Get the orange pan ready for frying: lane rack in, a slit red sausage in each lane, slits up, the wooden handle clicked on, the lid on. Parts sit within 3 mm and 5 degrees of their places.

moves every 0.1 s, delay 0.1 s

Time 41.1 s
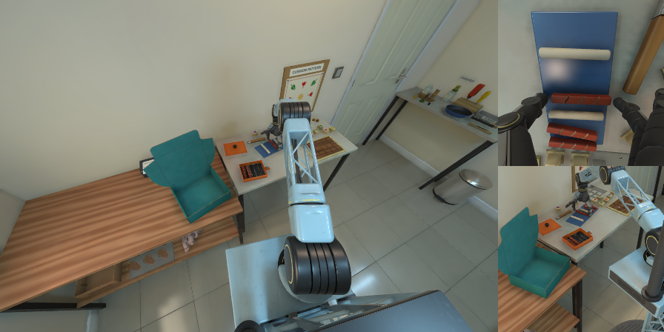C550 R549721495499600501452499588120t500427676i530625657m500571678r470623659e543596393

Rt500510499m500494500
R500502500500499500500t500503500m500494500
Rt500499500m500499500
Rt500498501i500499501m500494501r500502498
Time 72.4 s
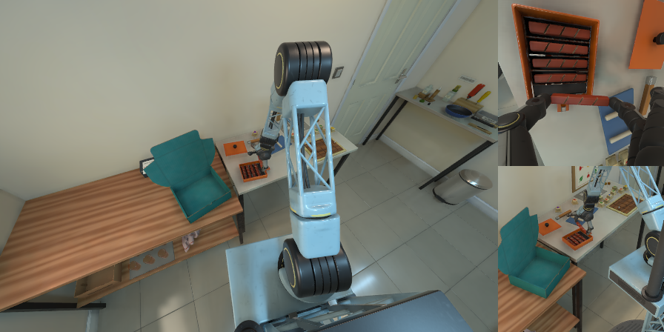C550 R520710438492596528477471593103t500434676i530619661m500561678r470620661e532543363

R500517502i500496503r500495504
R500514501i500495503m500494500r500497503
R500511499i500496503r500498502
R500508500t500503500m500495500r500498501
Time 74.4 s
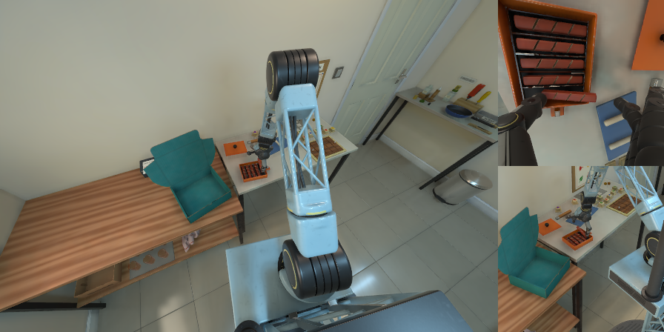C550 R519712445494597524477476594130t500422676i530620661m500575678r470617664e523547366

R489495540496500499500t500490501i500505496m500511500r500508493
R492501530497500499500t500488500m500511500
R496505516i500505496
R500504504500500499500t500495499i500504496
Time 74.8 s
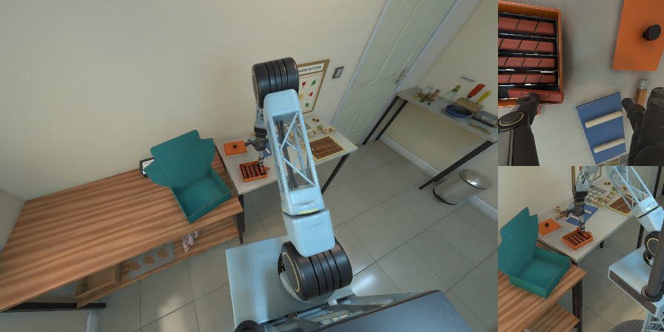C550 R516712457495598519476481595152t500409676i530622659m500590678r470623659e517554370

R501503497t500498500i500502498m500501500
R501503493
R502502491i500501499
R503502490
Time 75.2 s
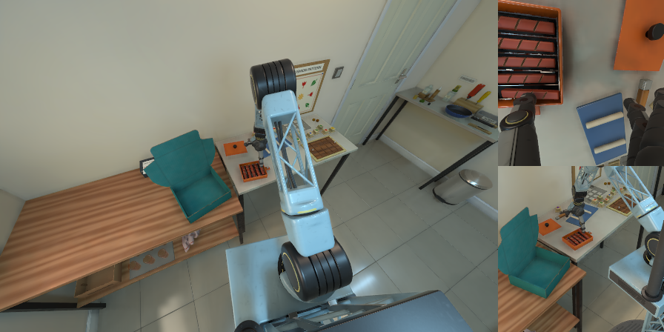C550 R516713455496598518476481595152t500406676i530624657m500591678r470623659e516554370

R503501491t500501500
R502501492
R502500493
R503502490
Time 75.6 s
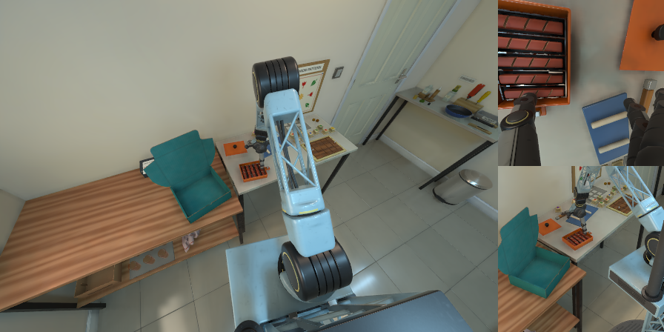C550 R517713452496598519476481595152t500407676i530625657m500591678r470623659e517552369

R504504487
R503505491
R501506496
R500505498
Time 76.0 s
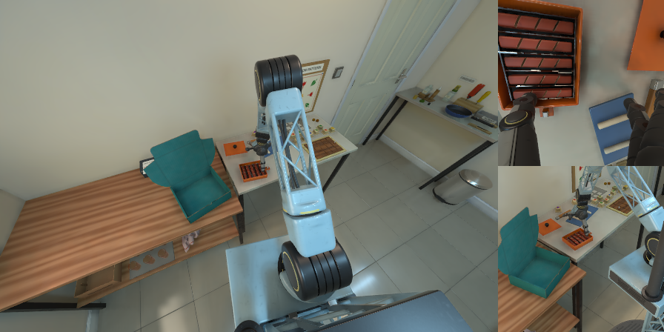C550 R518715448496598519476481595152t500407676i530625657m500591678r470623659e519552369

R500502498
R500500498
R500500499
R500500499
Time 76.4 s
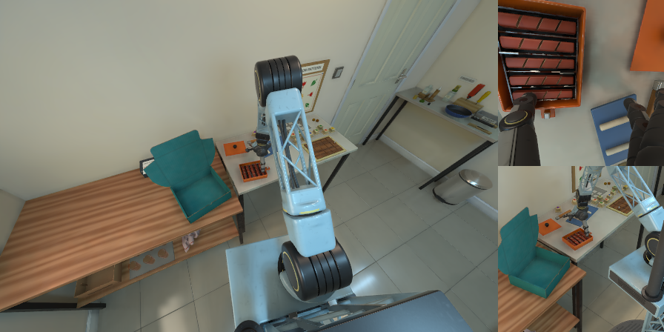C550 R518715447496598519476481595152t500407676i530625657m500591678r470623659e519552369

hold
R500497500
R500494500
R500494500
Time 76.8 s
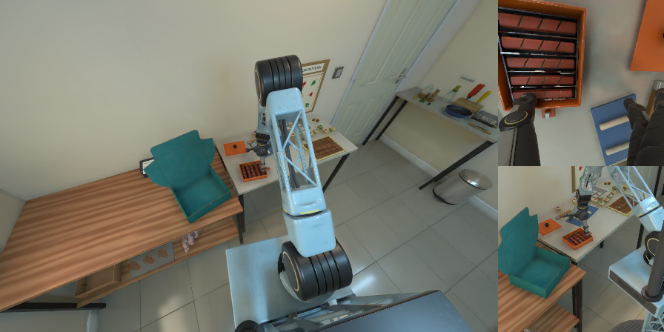C550 R518714447496598519476481595152t500407676i530625657m500591678r470623659e519551368

hold
hold
hold
hold
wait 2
